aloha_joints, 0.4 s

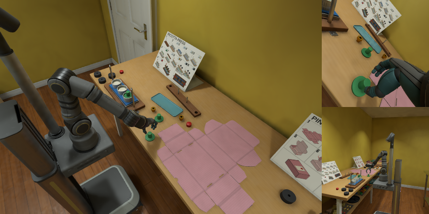R joints -8 -2 -51 134 53 34 -93, 367 -166 949, 0 0 -100, 99 13 0, 38, tips 13 14 104, 20 64 106, 5 65 105. Torso joints 539. Base. Camera 42 -739 1780, 41 58 -71, 82 -58 0
[-0.132, -0.033, -0.883, 2.338, 0.926, 0.588, -1.616, 0.47, 0.013, 0.014, 0.104, 0.020, 0.064, 0.106, 0.005, 0.065, 0.105, 0.539, 0.000, 0.000, 0.000]

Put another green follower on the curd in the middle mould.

[-0.131, -0.015, -0.890, 2.342, 0.963, 0.589, -1.657, 0.47, 0.013, 0.015, 0.104, 0.020, 0.064, 0.105, 0.005, 0.065, 0.105, 0.539, 0.000, 0.000, 0.000]
